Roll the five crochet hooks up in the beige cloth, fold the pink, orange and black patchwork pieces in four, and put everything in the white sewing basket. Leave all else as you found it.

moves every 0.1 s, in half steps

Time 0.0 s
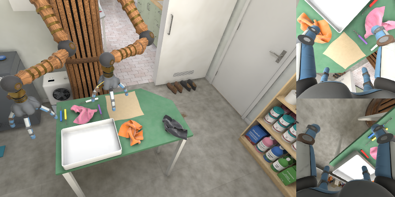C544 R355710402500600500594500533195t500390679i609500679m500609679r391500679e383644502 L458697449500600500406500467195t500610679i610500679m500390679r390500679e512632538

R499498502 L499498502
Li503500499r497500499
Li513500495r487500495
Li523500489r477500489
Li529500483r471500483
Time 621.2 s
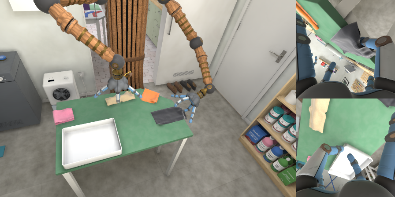C544 R472698447500600500508500400022t500479679i646500657m500521679r354500657e390565470 L587742471423556470552583520115t500567679i644500660m500433679r354500658e619655583

L512510507t500488500m500512500
L512510507t500488500i503500497m500512500
L512510507t500488500m500513500
L512510507t500488500m500513500
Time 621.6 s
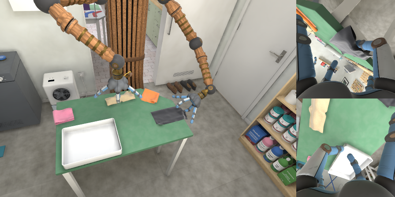C544 R472698447500600500508500400022t500479679i646500657m500521679r354500657e390565470 L590745472423556470552583520087t500553679i642500661m500446679r354500658e618655582

L512510507t500488500m500513500
L512510507t500488500m500513500e496494478
L512510507t500495499i503500497m500507498r501500501
L512510507t500498500i504500496m500503500r500501500
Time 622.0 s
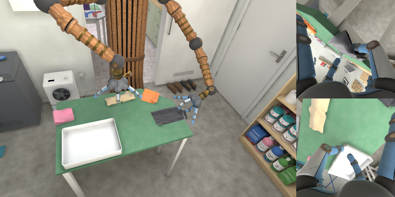C544 R472698447500600500508500400022t500479679i646500657m500521679r354500657e390565470 L593748473423556470552583520058t500539679i642500661m500461679r354500658e618655580

L510510508t500497499i504500497m500504498r500501500
L512510507t500491497i502500499m500512496r503500502
L512510507t500499500i504500496m500501500r500499500
L512508507t500496499i500500499m500507498r503499502
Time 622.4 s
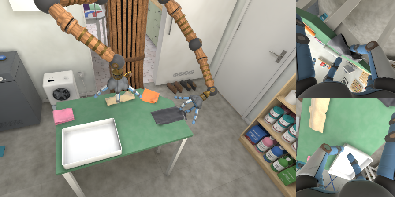C544 R472698447500600500508500400022t500479679i646500657m500521679r354500657e390565470 L596750475423556470552583520045t500533677i644500660m500468676r356500659e616655578

L512506505t500503502i503500497m500495503r498500498
L510504506t500502501
L508502506i505500496m500495502
L508502506i505500496
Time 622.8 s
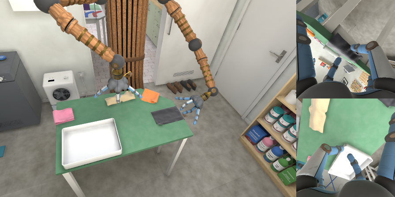C544 R472698447500600500508500400022t500479679i646500657m500521679r354500657e390565470 L599752475423556470552583520053t500536679i643500660m500464679r355500658e615655576

L505502505
L503502503i501500499
L501502504i501500499
L501502504
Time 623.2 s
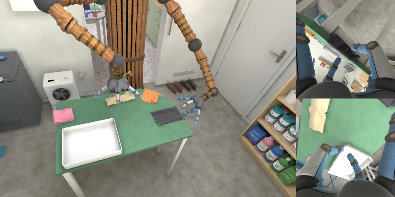C544 R472698447500600500508500400022t500479679i646500657m500521679r354500657e390565470 L600753476423556470552583520054t500537679i645500659m500463679r355500658e614655574

L499500504
hold
hold
hold
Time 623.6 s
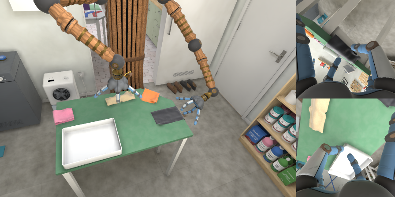C544 R472698447500600500508500400022t500479679i646500657m500521679r354500657e390565470 L600754476423556470552583520054t500537679i645500659m500463679r355500658e614655574

hold
hold
hold
hold
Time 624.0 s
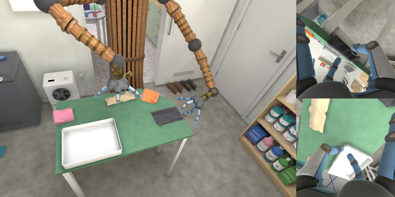C544 R472698447500600500508500400022t500479679i646500657m500521679r354500657e390565470 L600754476423556470552583520054t500537679i645500659m500463679r355500658e614655574

hold
hold
hold
Re504508499 Le502500493
Le506504498
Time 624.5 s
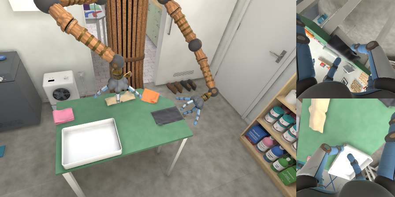C544 R472698447500600500508500400022t500479679i646500657m500521679r354500657e390565470 L600754476423556470552583520054t500537679i645500659m500463679r355500658e615655575

Re502510499 Le507510502
R498496501e502510499 Le507512502
Re501512502 L499496502e507514504
Re501512502 Le508516506
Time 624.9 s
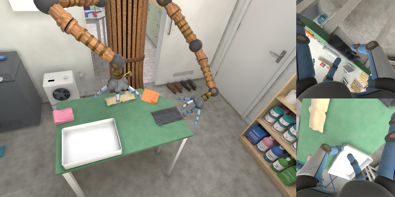C544 R471698447500600500508500400022t500479679i646500657m500521679r354500657e390566471 L600753476423556470552583520054t500537679i645500659m500463679r355500658e618658578

Re501514502 Le510518508
Re501514502 L499496502e510520508
R499498502e499516502 Le511520510
Re499516504 L499496502500500500500e513522509
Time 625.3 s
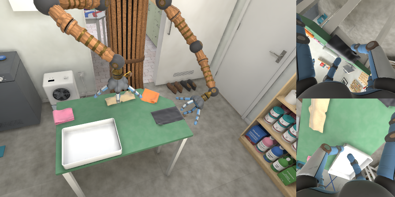C544 R471698447500600500508500400022t500479679i646500657m500521679r354500657e389568472 L600753476423556470552583521054t500537679i645500659m500463679r355500658e621662583

R499498502e499518504 Le513524509
Re499518504 L499496502e513526509
Re500518506 Le513526509
Re500520506 Le514526507
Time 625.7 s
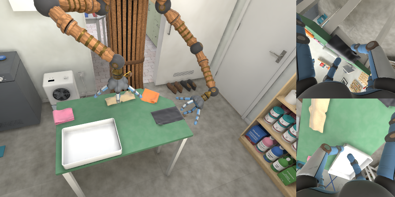C544 R472698447500600500508500400022t500479679i646500657m500521679r354500657e387571474 L600753476423557470553582521054t500537679i645500659m500463679r355500658e625668587

Re498520507 Le514526507
Re498522507 Le512528507
Re498522507 Le512528505
R499498502e500522506 Le512526505
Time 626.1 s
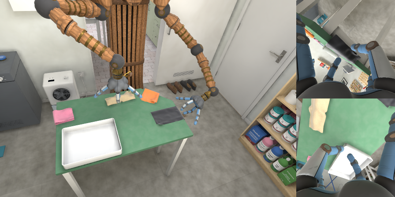C544 R472698447500600500508500400022t500479679i646500657m500521679r354500657e386574476 L600753476423557470553582521054t500537679i645500659m500463679r355500658e628674591

Re500522506 Le511526503
Re500522506 Le511526503
Re500522506 Le511526503
Re500524506 Le511526501
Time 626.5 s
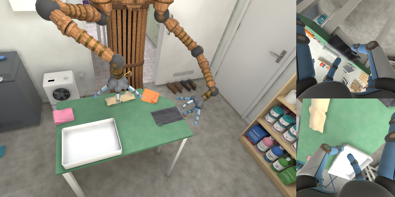C544 R472698447500600500508500400022t500479679i646500657m500521679r354500657e385577479 L601753476423557470553582521054t500537679i645500659m500463679r355500658e631679594

Re500524506 Le511526501
Re500524506 Le511526501
Re502524506 Le511526501
Re502524508 Le510526499
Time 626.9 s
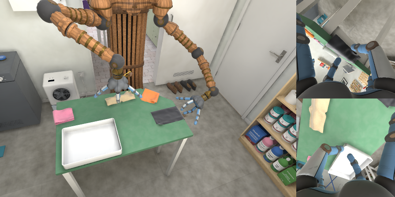C544 R472698447500600500508500400022t500479679i646500657m500521679r354500657e384581481 L601753476423557470553582521054t500537679i645500659m500463679r355500658e634685596

Re502524508 Le510526499
Re502526506 Le510526499
Re502526506 Le510524499
Re502526506 Le510524497
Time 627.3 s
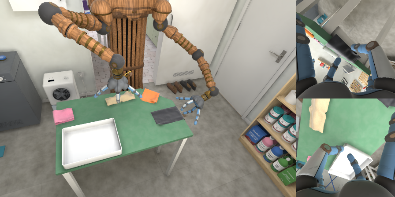C544 R472698447500600500508500400022t500479679i646500657m500521679r354500657e383585484 L600753476423556470553583521054t500537679i645500659m500463679r355500658e637690598

Re502526506 Le508524498
Re502526506 Le508524498
R498500501e504524507 Le510522497
R499502502e503524505 L496500501e509522495
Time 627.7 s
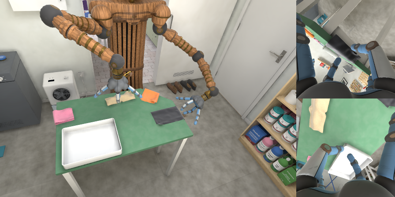C544 R472698447500600500508500400022t500479679i646500657m500521679r354500657e382589487 L600753476423557470553583521054t500537679i645500659m500463679r355500658e639695599

Re503522503 Le505518495
Re504518501 Le503514495
Re504516501 Le503512495
Re504516499 Le503512495
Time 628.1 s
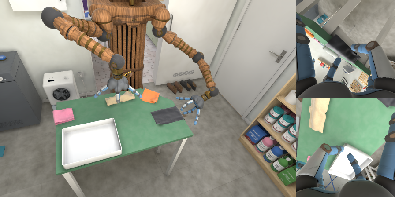C544 R472698447500600500508500400022t500479679i646500657m500521679r354500657e382592489 L600753476423556470552583521054t500537679i645500659m500463679r355500658e641698600

hold
Re505512497 Le500506494
L499500502
hold
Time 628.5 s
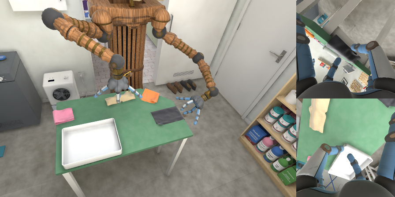C544 R472698447500600500508500400022t500479679i646500657m500521679r354500657e382594490 L600753476423556470552583521054t500537679i645500659m500463679r355500658e641699600

hold
hold
L501502502497500505500
L501504502495500512500
L503510503491498521500
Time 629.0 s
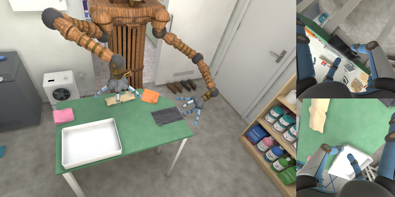C544 R472698447500600500508500400022t500479679i646500657m500521679r354500657e382594489 L601754476421552469549585519054t500537679i645500659m500463679r355500658e640702600

L503514505489498528500
L505516505488500532500
L503514505488500532500e466548480
L503514503487498530500e468544480
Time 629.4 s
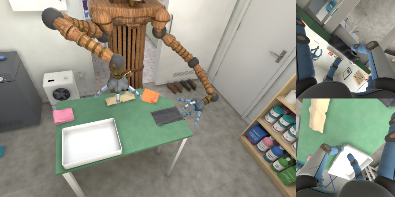C544 R472698447500600500508500400022t500479679i646500657m500521679r354500657e382594490 L602756477411530465528595511054t500537679i645500659m500463679r355500658e633714599

L503514503487498530500e466542474
L499516504488498532500e464538466
L497514503488498532500
L494512500487500530500
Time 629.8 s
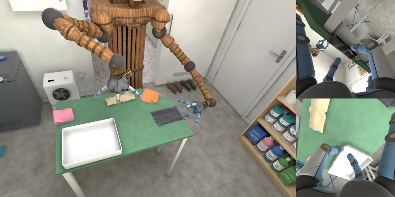C544 R472698447500600500508500400022t500479679i646500657m500521679r354500657e382594490 L602759477408505462505600502054t500537679i645500659m500463679r355500658e625722594

L491510498487498530500
L487510499487498530500
L485508500488498526500e452530453
L482502496491498519500e462522465
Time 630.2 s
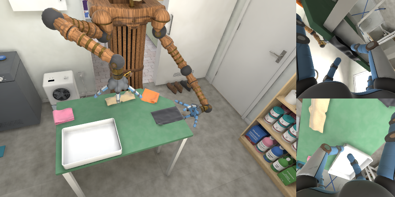C544 R472698447500600500508500400022t500479679i646500657m500521679r354500657e382594490 L600760476410482461483598493054t500537679i645500659m500463679r355500658e616729586

L478498496495500512500
L478492494
L476488494
L480486495
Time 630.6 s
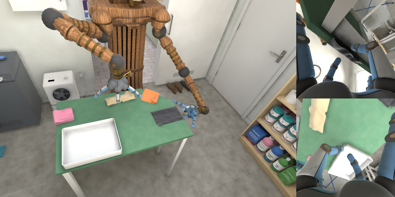C544 R472698447500600500508500400022t500479679i646500657m500521679r354500657e382594490 L596759475411476462478597490054t500537679i645500659m500463679r355500658e612732585

L483486498
L490484501
L496482501
L500484500
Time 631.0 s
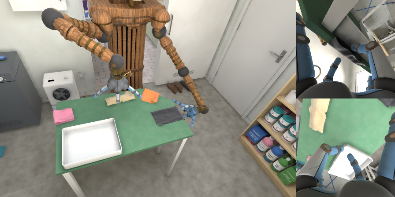C544 R472698447500600500508500400022t500479679i646500657m500521679r354500657e382594490 L594756474411476462478597491054t500537679i645500659m500463679r355500658e612733587

L498488501
hold
hold
hold
hold
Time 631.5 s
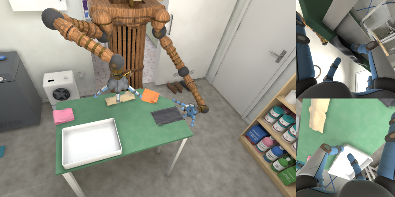C544 R472698447500600500508500400022t500479679i646500657m500521679r354500657e382594490 L594755474411476462478597491054t500537679i645500659m500463679r355500658e612733588

hold
L503498503501500502500
L505498505499500502500
L505496505497500503500
L507496504497500505500
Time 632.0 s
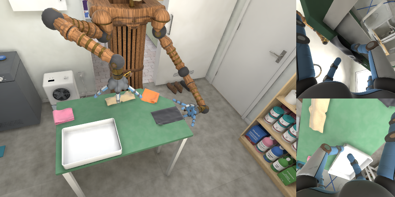C544 R472698447500600500508500400022t500479679i646500657m500521679r354500657e382594490 L595755474411475462477597490054t500537679i645500659m500463679r355500658e612733587

L510496506499500504500
L510496506497500505500e490504484
L508494506498500507500e489504482
L505492505498500507500
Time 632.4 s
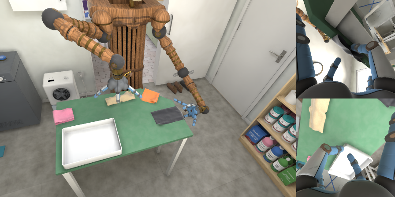C544 R472698447500600500508500400022t500479679i646500657m500521679r354500657e382594490 L597754475412471462473596488054t500537679i645500659m500463679r355500658e611734585

L505488505497500505500
L505490505497500505500
L503488503497500505500
L501488504497500505500
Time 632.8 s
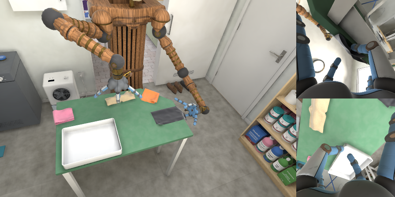C544 R472698447500600500508500400022t500479679i646500657m500521679r354500657e382594490 L599752476414466463469594487054t500537679i645500659m500463679r355500658e610733584

L499486504499500504500
L499486502499500504500
L501488502
L499492502499500502500
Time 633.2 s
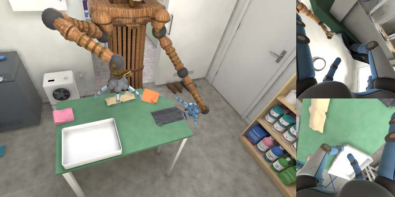C544 R472698447500600500508500400022t500479679i646500657m500521679r354500657e382594490 L599749476415463463466593486054t500537679i645500659m500463679r355500658e610734585

hold
hold
hold
hold
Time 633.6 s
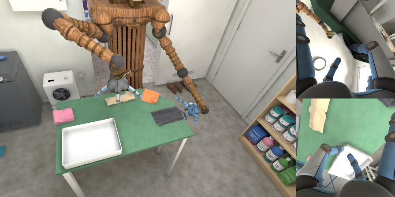C544 R472698447500600500508500400022t500479679i646500657m500521679r354500657e382594490 L599749476415462463465593485054t500537679i645500659m500463679r355500658e610734585

hold
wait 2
L498500501t500495500m500505500
L498502501
L496502501m500505500
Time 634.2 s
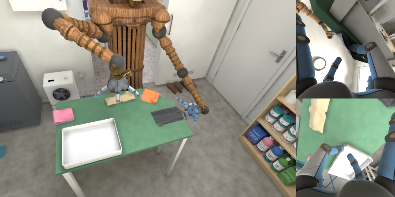C544 R472698447500600500508500400022t500479679i646500657m500521679r354500657e382594490 L599750476415462463465593485046t500533679i645500659m500467679r355500658e609734584

L496502501t500495500m500506500
L496504501t500495500m500506500
L496504501t500495500m500506500
L496502501t500495500m500506500
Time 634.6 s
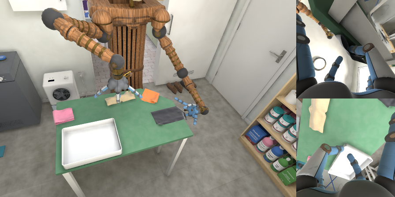C544 R472698447500600500508500400022t500479679i646500657m500521679r354500657e382594490 L598751476415462463465593485034t500527679i645500659m500473679r355500658e609734584

L496502501t500495500m500506500
L496502501t500495500m500506500
L496502501t500495500m500506499
L496504501t500495500m500506499
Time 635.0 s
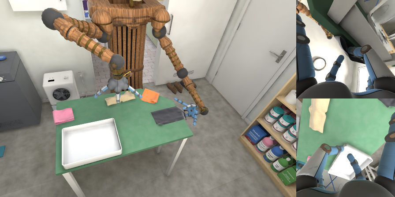C544 R472698447500600500508500400022t500479679i646500657m500521679r354500657e382594490 L598752475415462463465593485022t500521679i645500659m500480679r355500658e609734583

L496504501t500495500m500506500
L496502501t500495500m500505500
L496502501t500495500m500505500
L497502503t500495500m500506500
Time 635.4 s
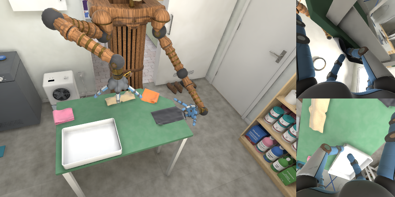C544 R472698447500600500508500400022t500479679i646500657m500521679r354500657e382594490 L597753475415462463465593485010t500515679i645500659m500486679r355500658e608734582

L497502503t500495500m500506500
L496504501t500495500m500506500
Lt500495500m500507500
L498500501t500494500m500507501
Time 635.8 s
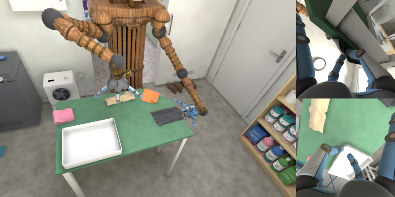C544 R472698447500600500508500400022t500479679i646500657m500521679r354500657e382594490 L597754475415462463465593485001t500511680i645500659m500490681r355500658e608734582

Lt500493499m500508499
Lt500491499m500508498
Lt500492496i501500499m500512495r500500501
Lt500486491i498500502m500523489r504500504
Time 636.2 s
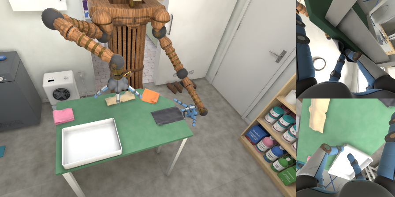C544 R472698447500600500508500400022t500479679i646500657m500521679r354500657e382594490 L597754475415462463465593485000t500510682i644500659m500490684r354500657e608734582

Lt500480487i494500505m500532482r508500506
Lt500478486i491500507m500532481r508500506
Li490500507r508500506
Li493500505r508500506
